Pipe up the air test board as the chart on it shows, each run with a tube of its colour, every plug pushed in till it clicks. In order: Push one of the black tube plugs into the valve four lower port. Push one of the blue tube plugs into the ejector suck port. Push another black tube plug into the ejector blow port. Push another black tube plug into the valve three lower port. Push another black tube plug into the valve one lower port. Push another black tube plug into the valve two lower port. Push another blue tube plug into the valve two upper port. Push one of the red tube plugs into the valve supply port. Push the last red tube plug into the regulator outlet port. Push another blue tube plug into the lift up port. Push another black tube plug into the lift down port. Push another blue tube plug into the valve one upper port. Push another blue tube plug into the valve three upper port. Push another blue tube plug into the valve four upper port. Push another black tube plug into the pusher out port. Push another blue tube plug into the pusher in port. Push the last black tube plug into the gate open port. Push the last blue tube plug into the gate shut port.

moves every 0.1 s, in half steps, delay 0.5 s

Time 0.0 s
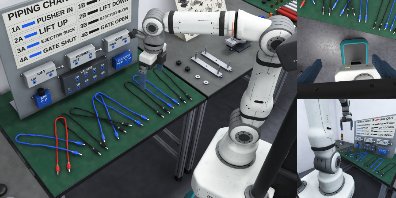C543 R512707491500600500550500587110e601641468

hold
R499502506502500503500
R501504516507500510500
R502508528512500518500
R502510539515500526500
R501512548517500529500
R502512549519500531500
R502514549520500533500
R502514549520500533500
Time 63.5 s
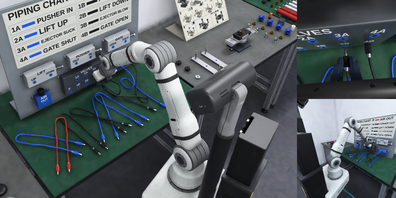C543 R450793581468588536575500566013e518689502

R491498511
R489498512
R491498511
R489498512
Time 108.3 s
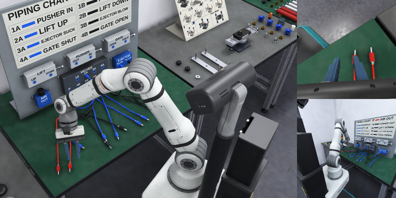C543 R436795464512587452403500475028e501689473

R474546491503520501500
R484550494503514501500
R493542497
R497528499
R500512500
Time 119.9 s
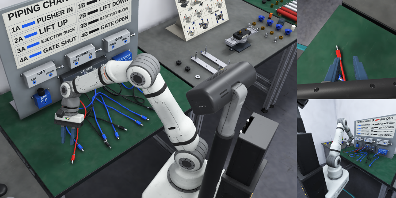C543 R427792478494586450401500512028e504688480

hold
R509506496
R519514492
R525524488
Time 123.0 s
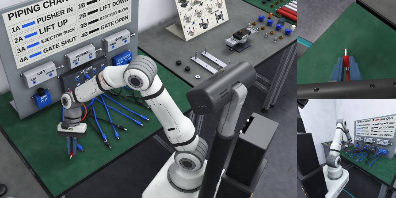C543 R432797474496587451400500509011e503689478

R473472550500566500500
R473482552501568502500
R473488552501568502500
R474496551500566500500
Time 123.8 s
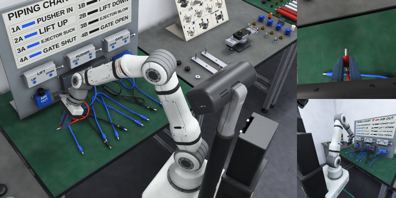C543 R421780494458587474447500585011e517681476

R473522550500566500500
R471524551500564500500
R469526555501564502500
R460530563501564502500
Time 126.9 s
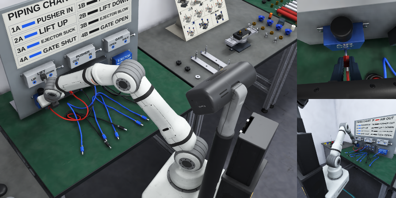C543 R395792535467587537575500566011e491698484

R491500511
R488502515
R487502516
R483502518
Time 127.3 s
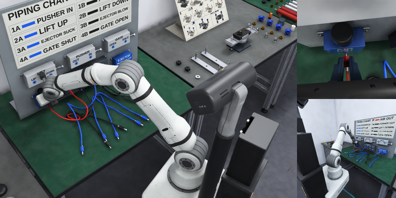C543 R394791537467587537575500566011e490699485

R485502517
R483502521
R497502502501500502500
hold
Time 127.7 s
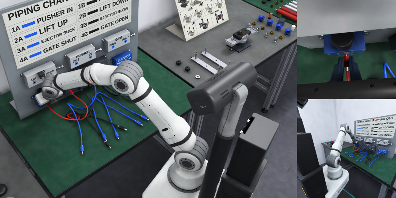C543 R393791538468588536575500566011e489701485

hold
hold
hold
hold
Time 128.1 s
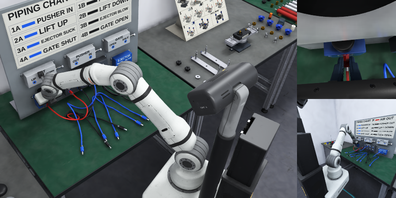C543 R392791538469588535575500566011e488702486

R498500504502500503500
hold
hold
R500500500500500500500
hold
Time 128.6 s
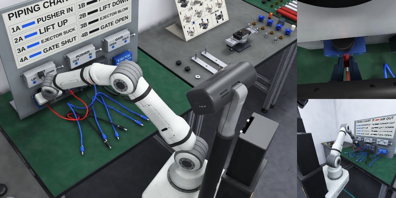C543 R392791538468588536575500566011e489701486

hold
hold
R500500500500500500517
hold
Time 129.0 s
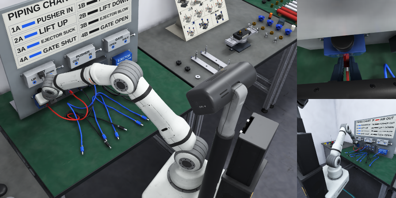C543 R392791538467587537575500566011e489701486

hold
hold
hold
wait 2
R509484492
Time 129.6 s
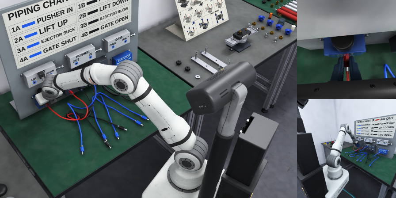C543 R392791538467587537575500566012e489701485

R518464480500498500500
R535446459500482500500
R548444443500462500500
R554456437500444500500
R552472441500434500500
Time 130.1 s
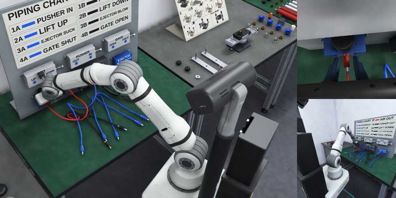C543 R392792538467587537575500566028e489701486

R547486449500432500500
R544490451500432500500
R542492452500432500500
R542494452499430498500
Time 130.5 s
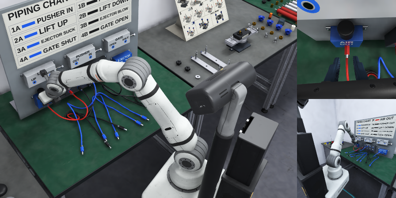C543 R399783531463587532566500575028e499692481

R541494453500428500500
R539496454500428500500
R537502458500428500500
R535506462499428498500
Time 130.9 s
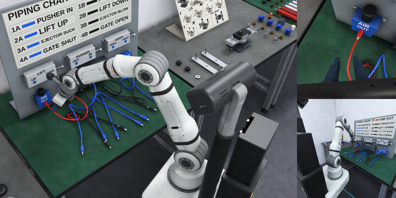C543 R409778520452587513525500597028e512684479

R533510466499430498500
R530512470499430498500
R527516472500430500500
R523522477500430500500
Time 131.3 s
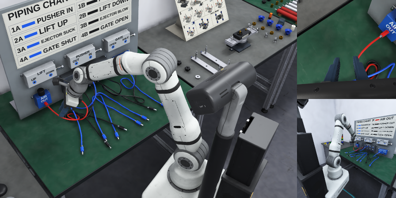C543 R418777510451587489476499597028e518681479

R521526481500430500500
R519528482499430498500
R519528482499430498500
R519530482499430498500
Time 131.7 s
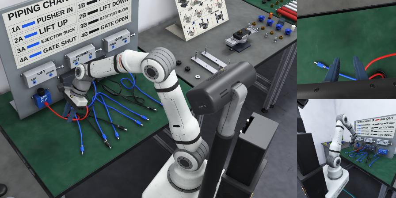C543 R425779503463587466432500573028e516683482

R520534484500430500500
R519538485498430501500
R515538487500442500500
R510534491500460500500
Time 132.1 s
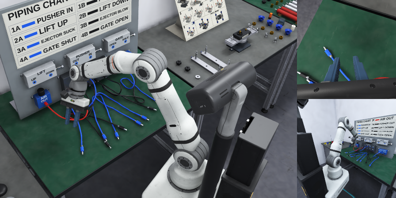C543 R429784498484587453405500532028e508688486

R506520494500478500500
R503508498
hold
R501500502500500500500
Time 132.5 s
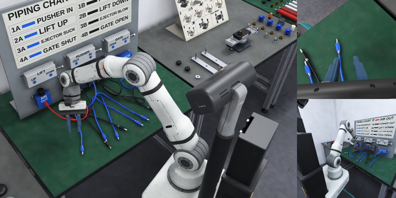C543 R433791495509587451402500482028e499694488

R500500500
hold
R508504490500506500500
R516510477500512500500
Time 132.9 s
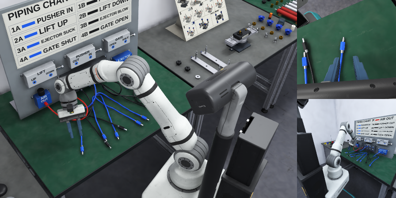C543 R435795494519586453407500463028e495697487

R524516464500516500500
R525520459500518500500
R523530465502516499500
R515540475500510500500
R508540487500506500500
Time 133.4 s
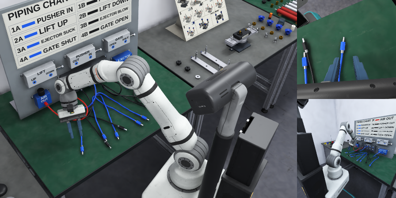C543 R435796493518586453407500464028e495696487

R504530495
R502516499
hold
hold
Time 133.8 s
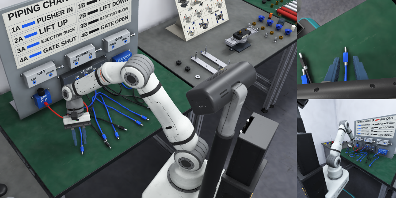C543 R440800486513587452403500475028e499693484

R500502500500500500472
hold
hold
hold
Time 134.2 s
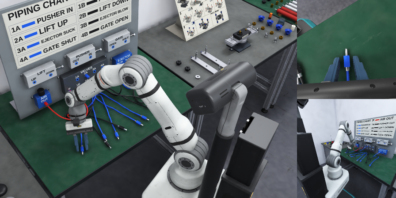C543 R441807484511587451403500478028e497694485

hold
hold
hold
hold
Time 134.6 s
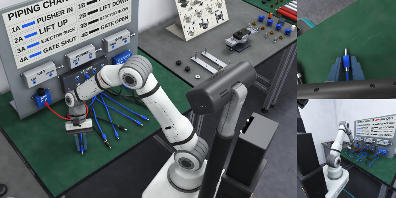C543 R441807484511587451403500478015e497694485

R503492501
R503468501
R497436502500506500500
R483408514500528500500
R471396525500552500500
R462400530500566500500
R461410531500570500500
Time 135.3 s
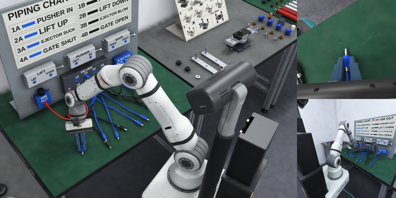C543 R441806484511587451403500478011e498694485

R458418534500572500500
R459420535500574500500
R459426532500572500500
R459434532500572500500
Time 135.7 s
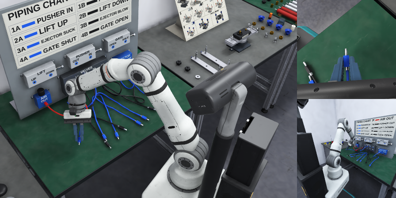C543 R438790487502587450400500496011e506688483

R459442535501572502500
R459448535501574502500
R460458534501574502500
R460466534500572500500
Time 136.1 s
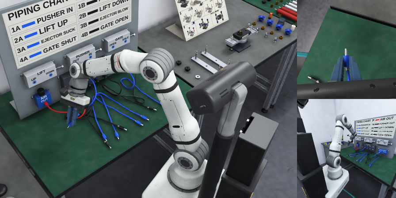C543 R429772494478587456411500546011e516682480

R460474534500572500500
R460480534500574500500
R460486534500574500500
R461488536501574502500
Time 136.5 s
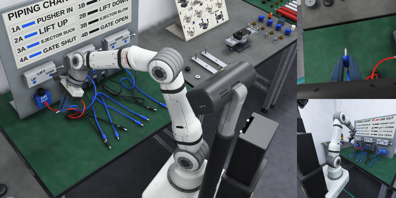C543 R421760501458587473445500584011e523679476

R459492540501574502500
R456496542500572500500
R448506552500572500500
R447514557500568500500
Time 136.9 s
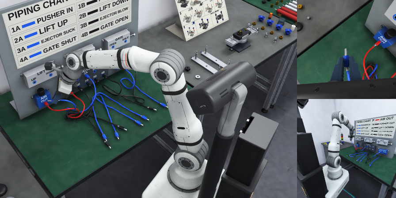C543 R413754508450587497494500600011e523678473

R455520552501550502500
R468518538501530502500
R485508520501514502500
hold
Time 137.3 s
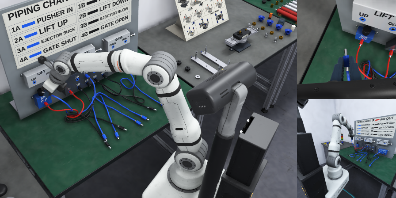C543 R404753515455587522544500590011e515681473

hold
R502500499
hold
hold
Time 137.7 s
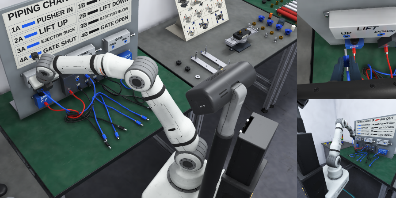C543 R395756526466587537573500568011e502689476

hold
hold
R499498503
R496498505
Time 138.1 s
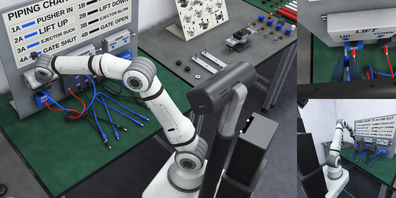C543 R394756526466586538574500567011e501690477

R494498509
R494498509
R494498509
R494500509500502500500
R492500510
R492498510
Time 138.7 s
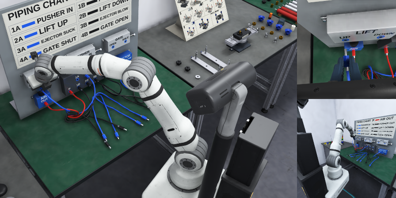C543 R393756527466586537574500567011e500690477

R492498510
R494498509
R492500510
R494500509
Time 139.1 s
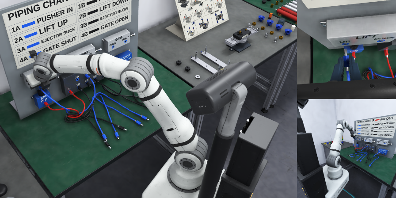C543 R392756529466586538575500566011e499691478

R491500508
R491500511
R491500511501500502500
R491500511
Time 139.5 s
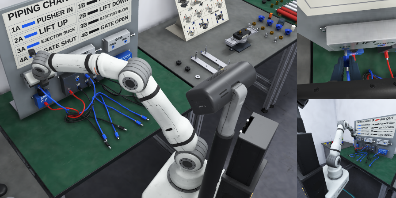C543 R390756531467586538575500566011e497693479

R489500512
R487500513
R485502517
R485502517
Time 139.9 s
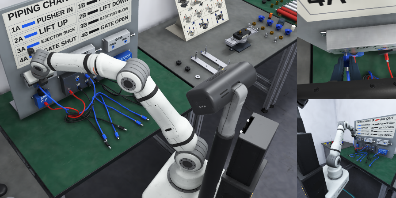C543 R389756533467586538575500566011e495694480

R485502517
R481502522
R497502502501500502500
hold
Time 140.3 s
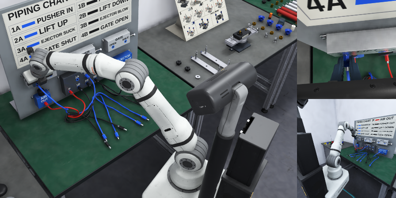C543 R388756534467587538575500566011e494695481

hold
hold
hold
hold
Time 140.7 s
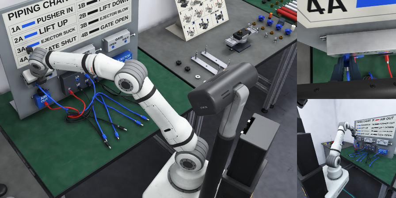C543 R388756534468587536575500566011e493697482

R496500505502500503500
hold
hold
R498500501500500500500
hold
